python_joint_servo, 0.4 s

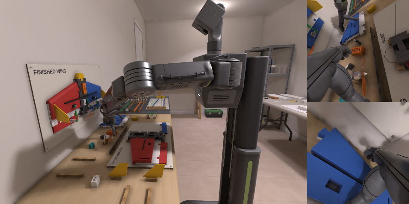R joints 80 31 -115 45 89 -35 30, 687 -321 28, -10 1 -99, 99 -12 -10, 81, tips 13 -31 89, 18 110 89, 4 111 91, -10 111 88, -26 106 69. L joints 91 23 -117 78 112 -29 -23, 578 21 89, 0 0 -100, -42 91 0, 81, tips 13 31 89, 17 -110 90, 3 -110 91, -11 -111 89, -26 -104 71. Torso joints 787. Base. Camera 286 770 426, 8 -97 -23, -100 -8 -3
right.servo_j([1.403, 0.548, -2.004, 0.779, 1.562, -0.605, 0.520])
right.gripper.move(0.081)
right.move_thumb(0.013, -0.031, 0.089)
right.move_index(0.018, 0.110, 0.089)
right.move_middle(0.004, 0.111, 0.091)
right.move_ring(-0.010, 0.111, 0.088)
right.move_little(-0.026, 0.106, 0.069)
left.servo_j([1.590, 0.409, -2.038, 1.363, 1.953, -0.504, -0.403])
left.gripper.move(0.081)
left.move_thumb(0.013, 0.031, 0.089)
left.move_index(0.017, -0.110, 0.090)
left.move_middle(0.003, -0.110, 0.091)
left.move_ring(-0.011, -0.111, 0.089)
left.move_little(-0.026, -0.104, 0.071)
torso.move(0.787)
base.move(0.000, 0.000, 0.000)

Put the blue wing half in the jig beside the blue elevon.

right.servo_j([1.376, 0.532, -1.990, 0.743, 1.572, -0.594, 0.498])
right.move_middle(0.004, 0.110, 0.091)
right.move_little(-0.026, 0.105, 0.070)
left.move_index(0.017, -0.109, 0.090)
left.move_middle(0.003, -0.110, 0.092)
left.move_ring(-0.011, -0.111, 0.088)
left.move_little(-0.026, -0.105, 0.070)
